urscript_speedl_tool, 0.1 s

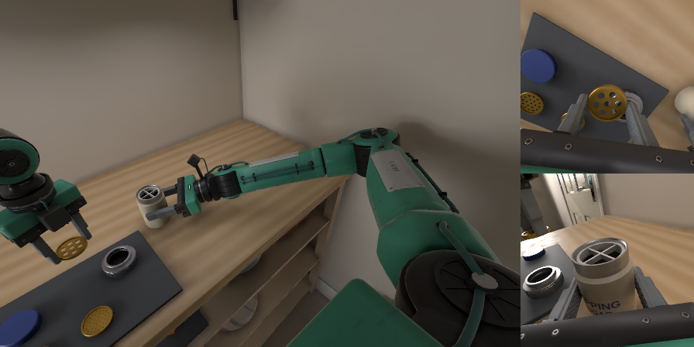R -281 452 452, -95 18 -25, -26 0 97, 65. L -371 397 289, 1 100 0, 43 -1 90, 51. Base. Camera 504, 0 61 80, 100 0 0

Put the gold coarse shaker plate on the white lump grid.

speedl(in_tool([0.000, 0.000, 0.000, 0.00, 0.00, 0.00]), a=5) # right
rq_move(127) # right
speedl(in_tool([-0.016, 0.217, -0.059, 0.00, 0.00, 0.00]), a=5) # left
rq_move(160) # left
set_base([0.000, 0.000, 0.00])
